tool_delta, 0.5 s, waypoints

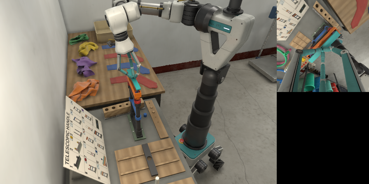R -34 557 772, 21 98 1, 86 -19 48, 5, tips 0 -10 199, 8 4 199, -7 4 199. Base. Camera 951, -1 65 76, 100 2 0

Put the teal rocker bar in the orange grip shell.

R500499507501500500495t500505498i494496497m506497497
